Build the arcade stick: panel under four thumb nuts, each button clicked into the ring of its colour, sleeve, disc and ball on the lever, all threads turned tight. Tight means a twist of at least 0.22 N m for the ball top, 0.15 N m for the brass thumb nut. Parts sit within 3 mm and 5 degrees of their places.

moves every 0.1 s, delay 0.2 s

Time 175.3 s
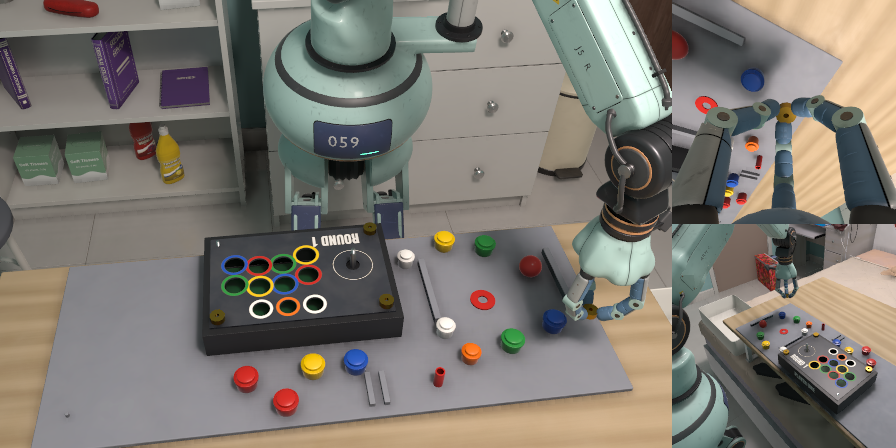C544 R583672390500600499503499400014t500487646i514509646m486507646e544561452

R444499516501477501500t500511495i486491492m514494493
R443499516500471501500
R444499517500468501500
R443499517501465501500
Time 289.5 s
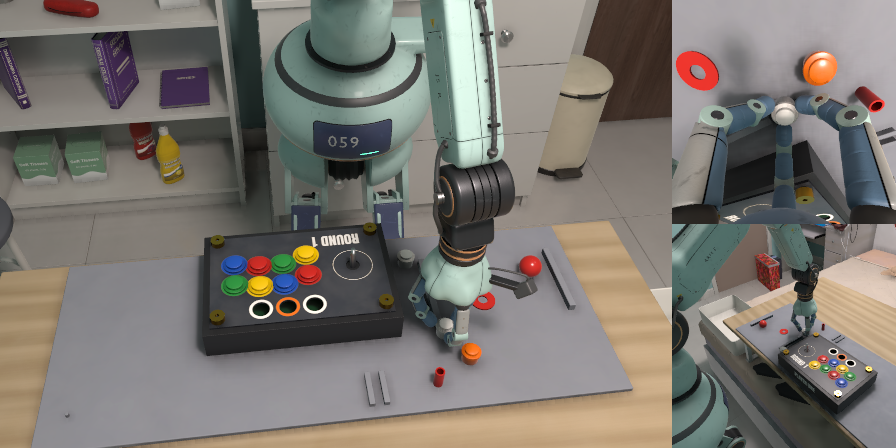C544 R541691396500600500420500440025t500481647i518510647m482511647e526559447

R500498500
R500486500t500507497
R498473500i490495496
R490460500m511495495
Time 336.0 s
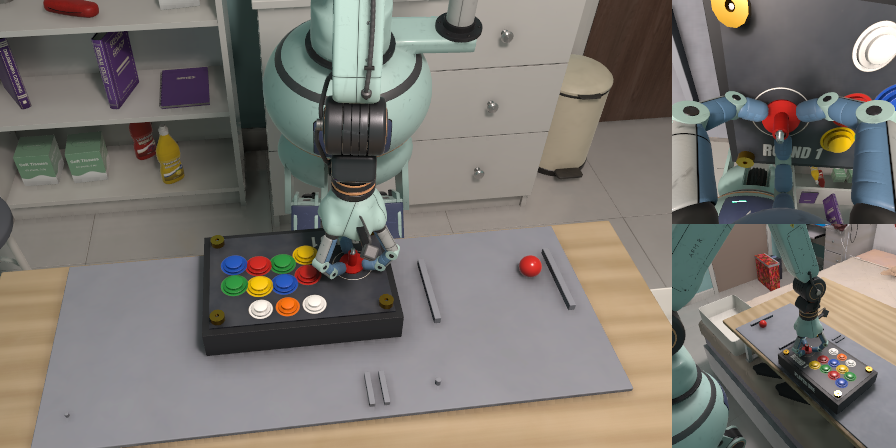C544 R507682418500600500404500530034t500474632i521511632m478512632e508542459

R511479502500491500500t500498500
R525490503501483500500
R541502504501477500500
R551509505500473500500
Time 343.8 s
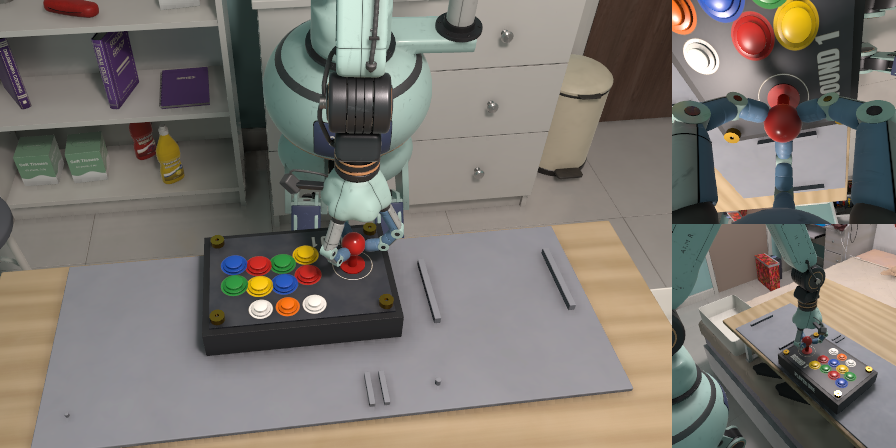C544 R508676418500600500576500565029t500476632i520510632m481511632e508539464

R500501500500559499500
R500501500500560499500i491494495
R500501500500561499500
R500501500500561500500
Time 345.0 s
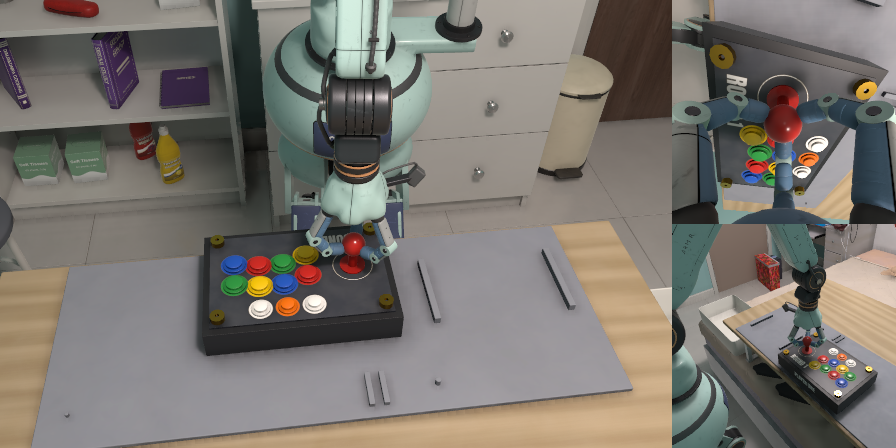C544 R507676418500600500471500404028t500477632i519510632m481510631e508539463

R500500501500561500500
R500501501500561500500
R500501500500560500500
R501501500500560500500
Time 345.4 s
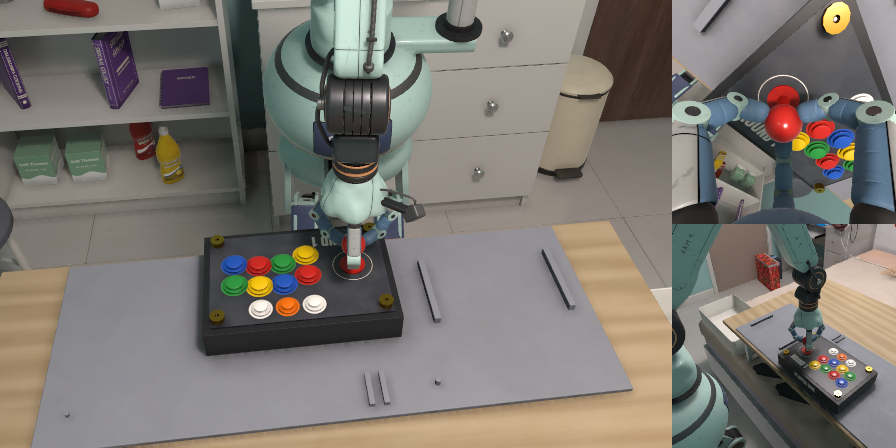C544 R507676418500600500404500473028t500477632i519510632m481510631e508539463

R501501500500560500500
R500501500500560500500
R500501500500560500500
R501501500500560500500
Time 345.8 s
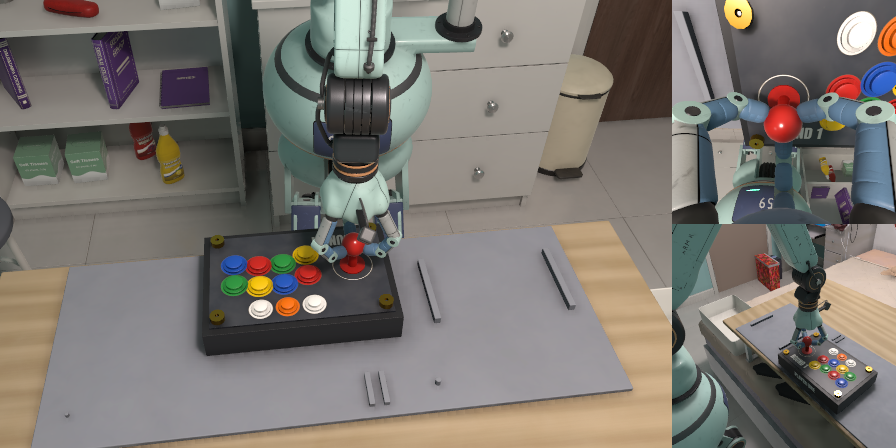C544 R507676419500600500418500558028t500477632i519510632m481510631e508539463

R501501500500556500500
R500500500500535500500
R500500500500513500500
Rt500505498i493495496m507495496
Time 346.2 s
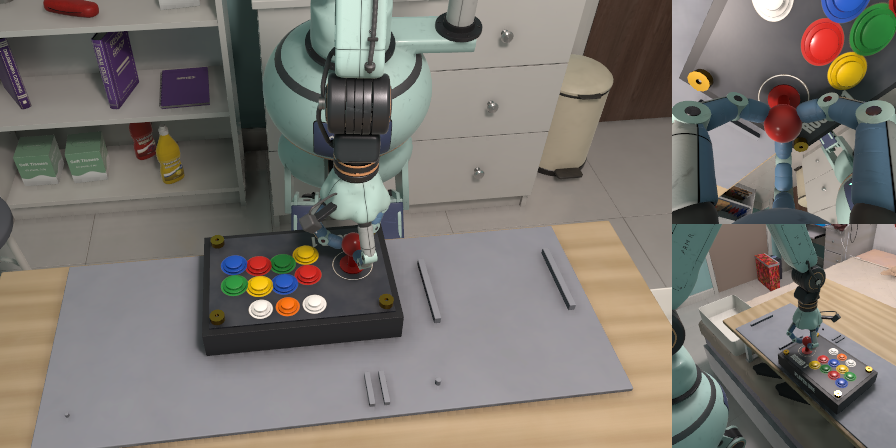C544 R507676419500600500478500598029t500477632i519510632m481510631e508539463

Rt500504498i494495497m505496497
Rt500503499i495497498m504497498
Rt500501499i498499499m502499499
Rt500499500i501501500m499501500
R500501500500501500500t500497500i502501500m498502500
R500501500500497500500t500495500i504502500m496502500
R500501500500477500500t500494500i506504500m494503500
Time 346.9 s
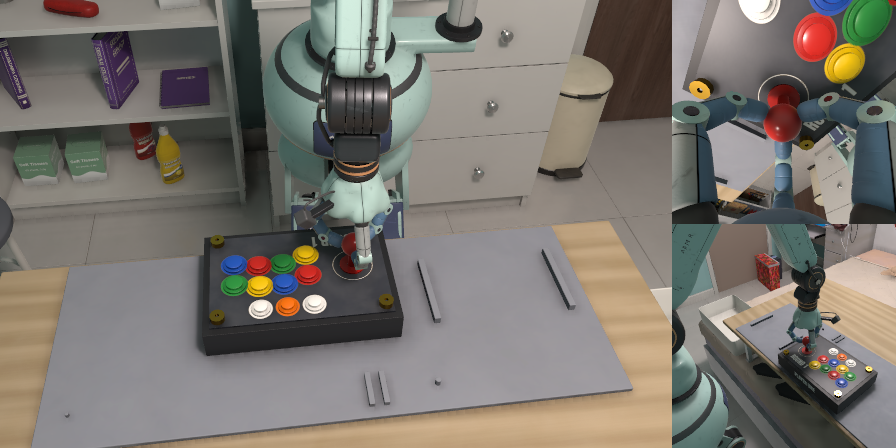C544 R507676419500600500480500598031t500475632i520511632m480511632e508539464

R500500499500456500500t500497500i505503500m495503501
R500500499500446500500i502502500m497502501
R500500500500445500500t500501500
R500500500500444500500
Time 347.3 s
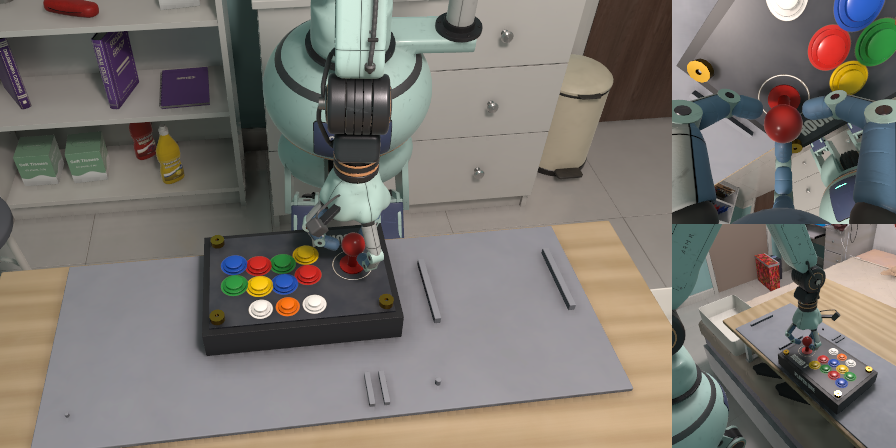C544 R507676418500600500441500580043t500470632i526514632m475514632e508539463

R500500500500444501500
R500500500500444501500
R500500500500443500500
R500499500500444500500
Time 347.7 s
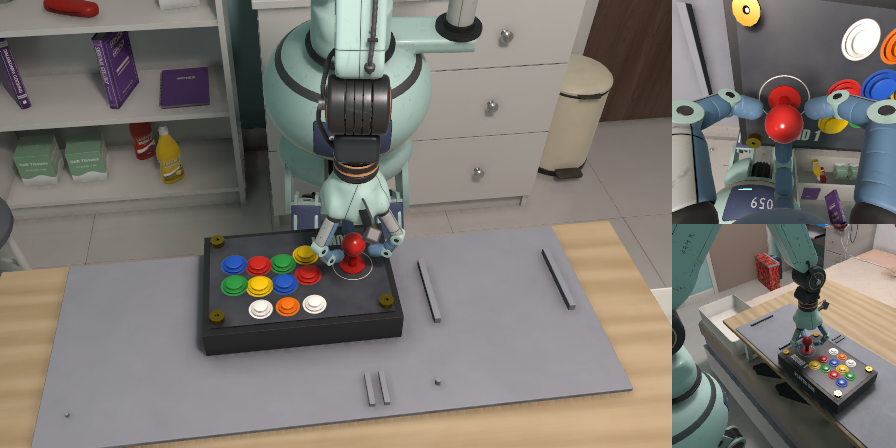C544 R507676418500600500401500511043t500470632i525515632m474514633e508539463

R500500500500445500500
R500500500500445500500
R500500500500444500500
R500500500500445500500
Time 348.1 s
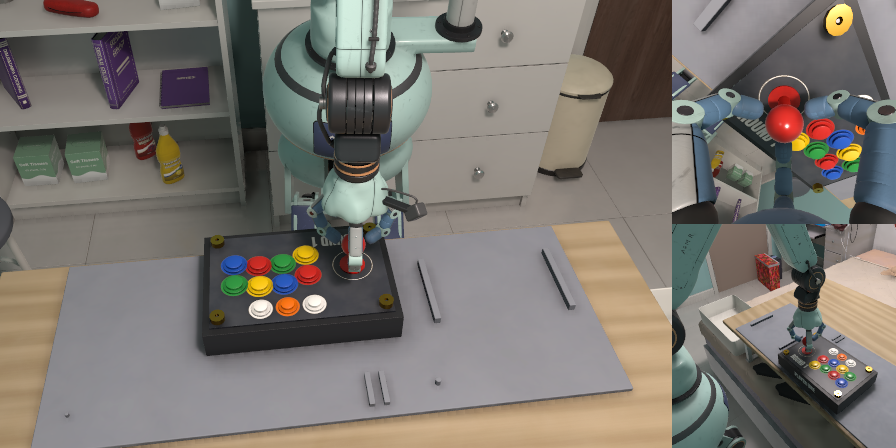C544 R507676419500600500426500433043t500471632i525515632m474514633e508539463

R500500500500445501500
R500500500500443501500
R500500500500444500500
R500500500501445500500
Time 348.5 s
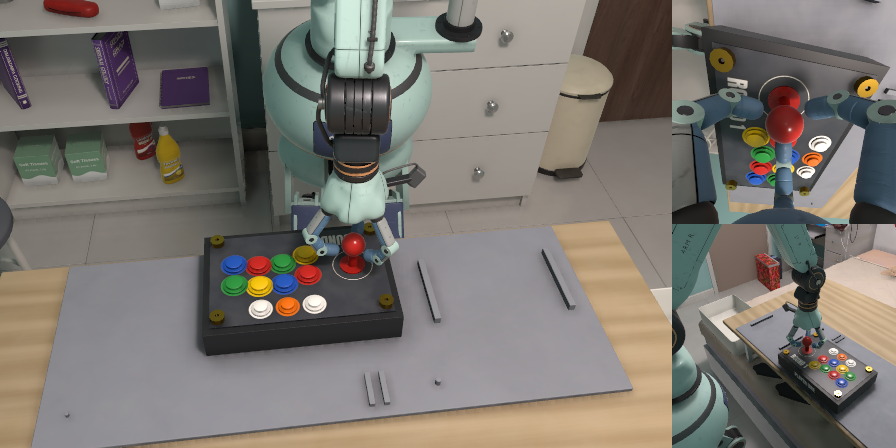C544 R507676418500600500500500400043t500471632i525515632m474514633e508539463

R500500500500444501500
R500500500500444501500
R500500500500443500500
R500500500500444500500
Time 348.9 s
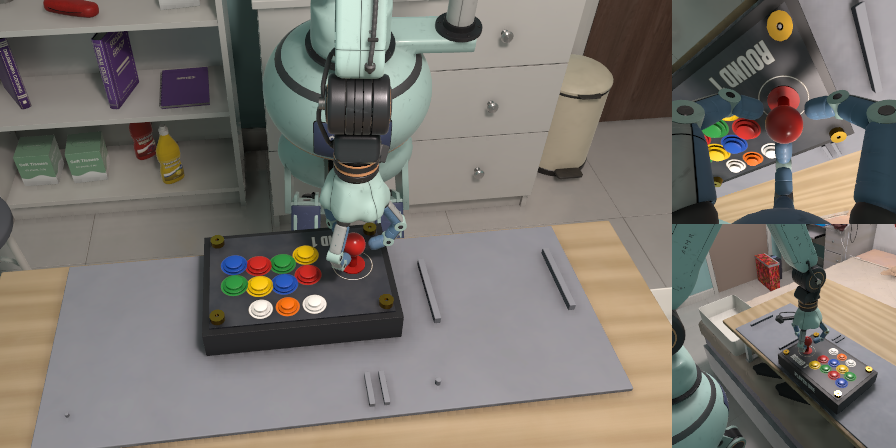C544 R507676418500600500574500432043t500471632i525515632m474514633e508539463

R500500500500445500500
R500500500500444501500
R500500500500444501500
R500500500500443500500
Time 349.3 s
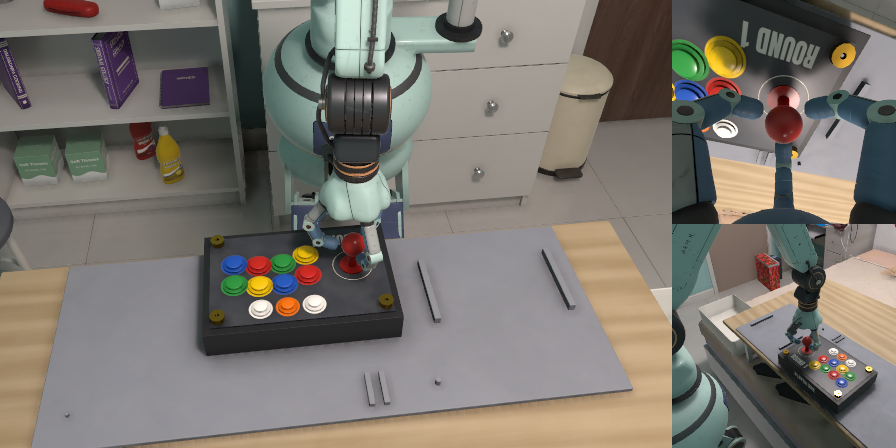C544 R507676418500600500600500509043t500471632i525515632m474514633e508539463

R500500500500445500500
R500500500500445500500
R500500500500448500500
R500500500500467500500
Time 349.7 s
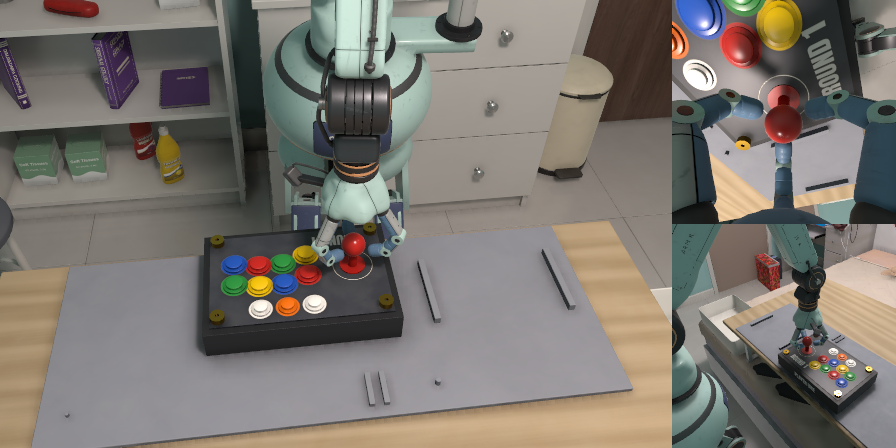C544 R507676418500600500560500580043t500471632i525515632m474514633e508539463

hold
hold
hold
Rt500506500i496498500m505498500
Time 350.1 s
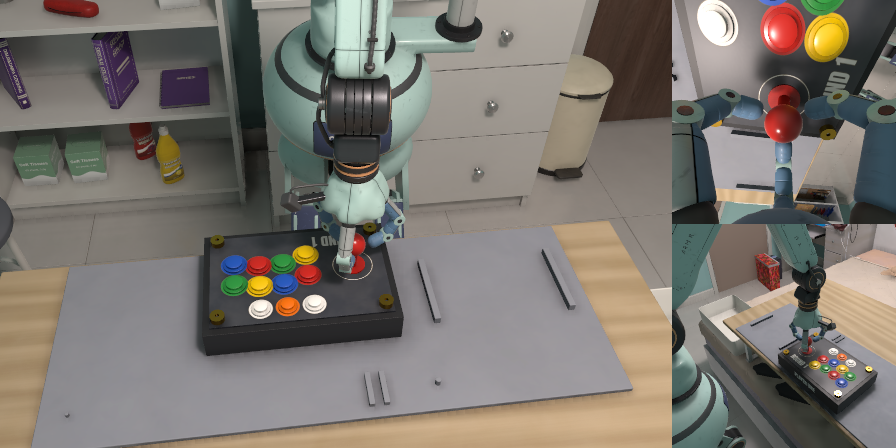C544 R507676418500600500524500597043t500471632i525515632m474514633e508539463

hold
Ri496498500
Rt500503500i496498500m504497500
Rt500498500i496498500m504497500
Ri496498500m504497500
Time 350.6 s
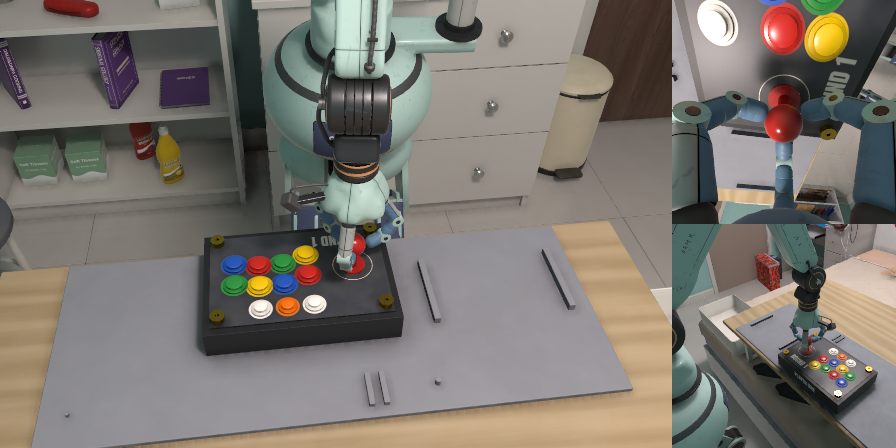C544 R507676418500600500525500597033t500476632i522513632m479513633e508539463

Rt500500499i498499499m502499498
Rt500505498i495497496m506497496
Rt500508497i491495494m509495494
Rt500507497m510495494
R500500500500512500500i491495495
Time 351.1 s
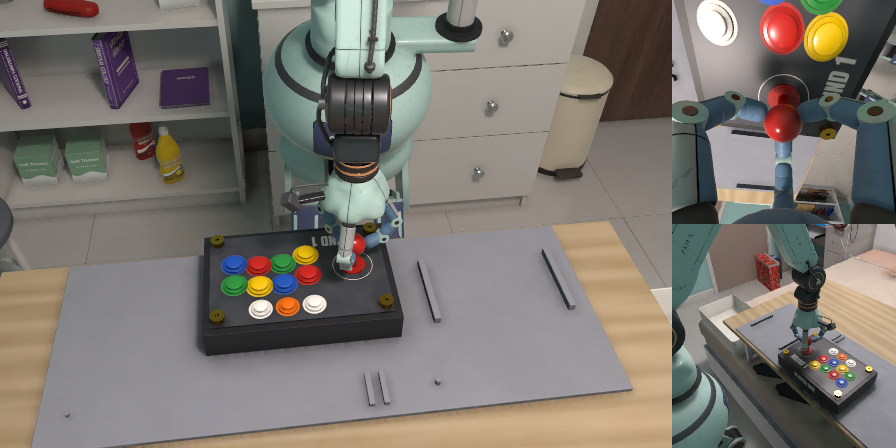C544 R507676419500600500525500597030t500476632i520511632m481511632e508539463

R500500500500534500500
R500500500500550500500
R500500500500556500500
R500499500500557500500
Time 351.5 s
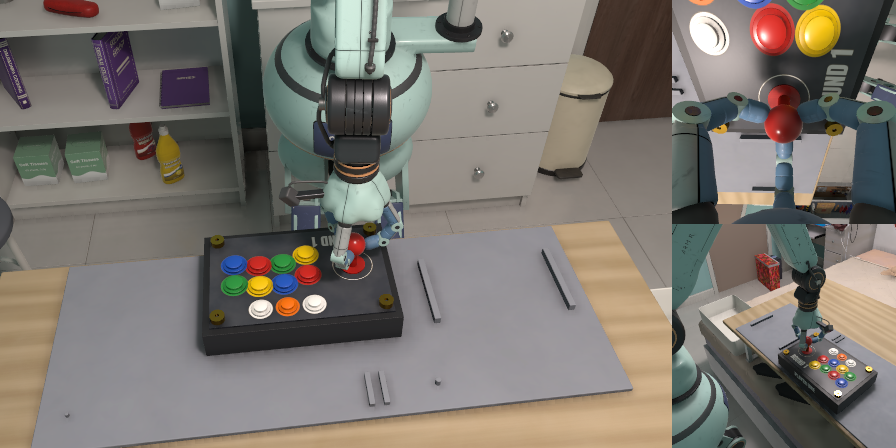C544 R507676418500600500554500584029t500477632i519511632m482511632e508539463

R500500500500555500500
R500500500500556500500
R500499500500556499500
R500500500500557499500
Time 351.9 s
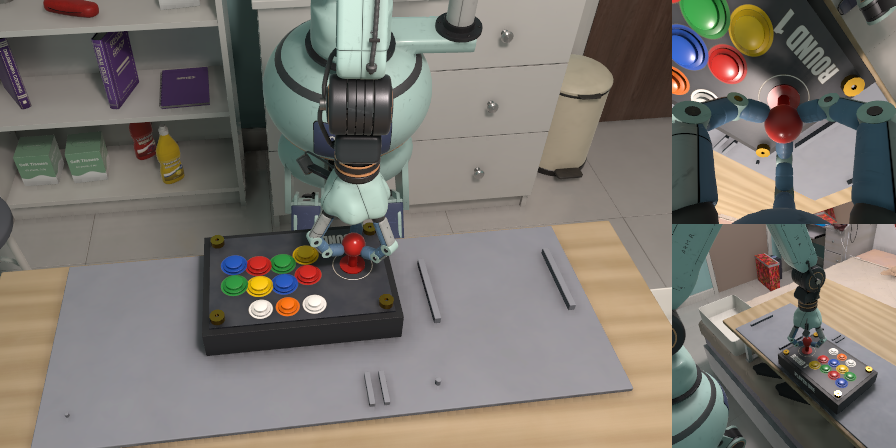C544 R507676418500600500599500516029t500477632i519511632m482511632e508539463

R500500500500557500500
R500499501500557500500
R500500501500556499500
R500500500500556499500
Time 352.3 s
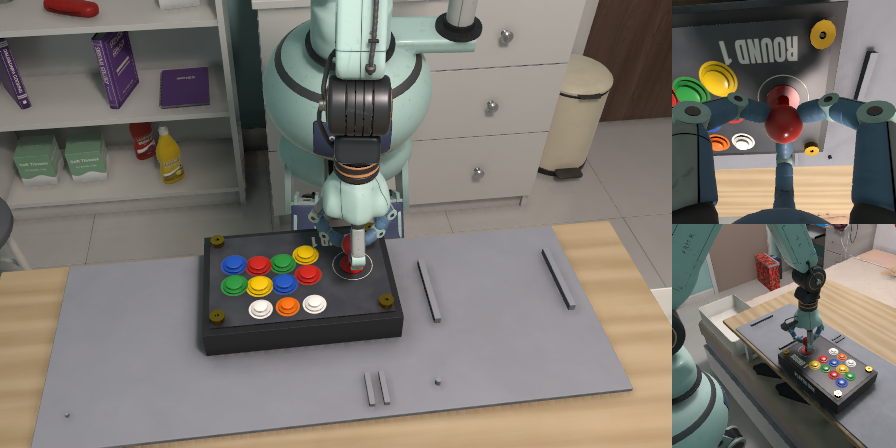C544 R507676418500600500584500446029t500477632i519511632m482511632e508539463

R500499500500556500500i491497495
R500500501500556500500
R500500501500557500500
R500499500500556500500
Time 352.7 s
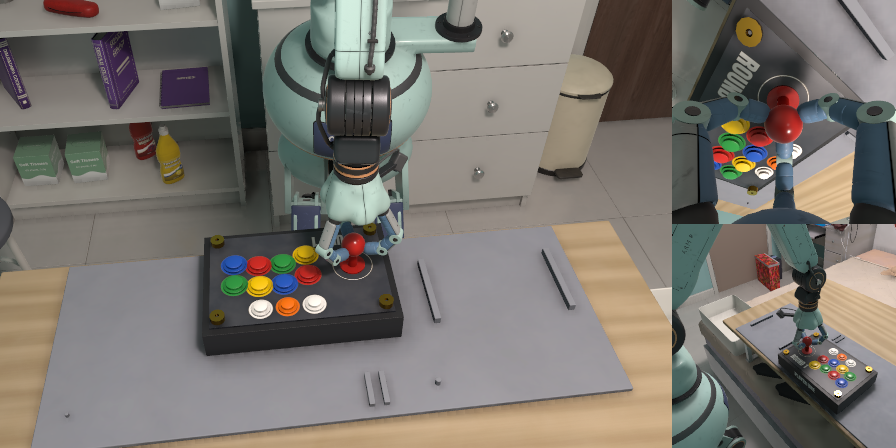C544 R507676418500600500506500400029t500477632i519511632m481511632e508539463

R500500500500555500500
R500500500499556500500
R500499500499557500500
R500499500500556499500
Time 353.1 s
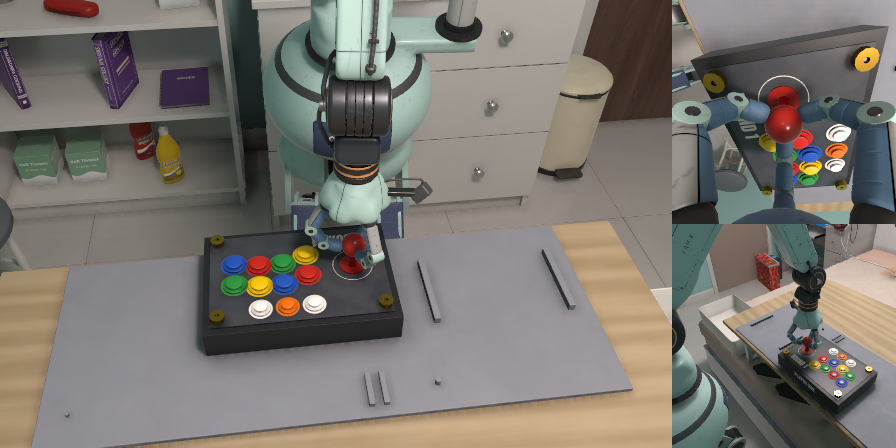C544 R507676418500600500430500428029t500477631i519511632m481511632e508539463

R500500500500556499500
R500500500500556500500
R501499500500557500500
R500500500500556500500
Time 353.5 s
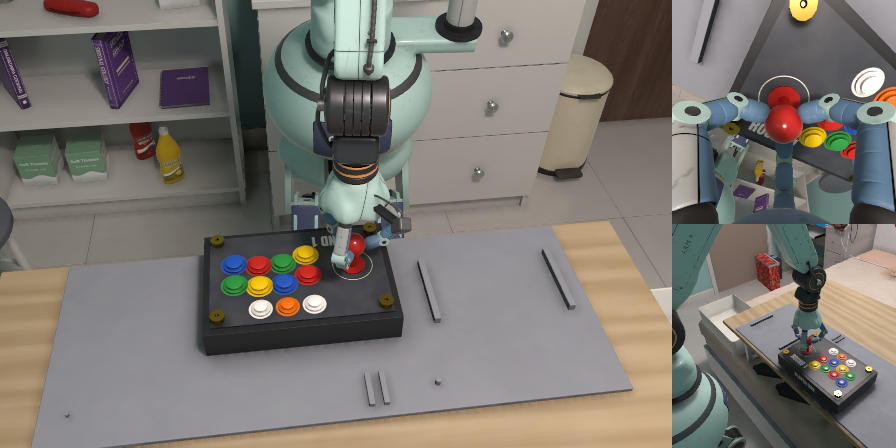C544 R507676418500600500400500503029t500477631i519511632m481511632e508539463

R500500500500556500500
R500499500500556500500
R500499500500556500500
R500500500500543500500
